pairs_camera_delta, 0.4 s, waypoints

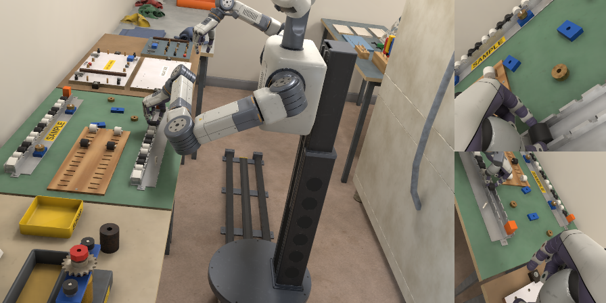R -106 -437 1989, -12 87 48, -77 23 -60, 25, tips 15 19 124, 15 75 125, 6 43 74, -10 40 66, -21 39 59. L -286 -118 1762, -12 87 48, 99 11 6, 13, tips 15 -26 125, 16 -61 126, 6 -45 63, -11 -43 55, -22 -42 50. Base. Camera 813, 12 -87 -48

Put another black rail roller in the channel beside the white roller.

R: position x=+0 y=+0 z=+0 thumb thumb_x=+0 thumb_y=+1 thumb_z=+1 middle middle_x=+0 middle_y=+0 middle_z=+0 ring ring_x=+0 ring_y=+0 ring_z=+0 little little_x=+0 little_y=+0 little_z=+0 | L: position x=-14 y=-14 z=-8 rotation rx=+0.0 ry=+0.0 rz=+0.0 grip=+14 thumb thumb_x=+0 thumb_y=+7 thumb_z=+0 index index_x=+0 index_y=-12 index_z=-1 middle middle_x=+0 middle_y=+1 middle_z=+7 ring ring_x=+0 ring_y=+2 ring_z=+6 little little_x=+1 little_y=+2 little_z=+5
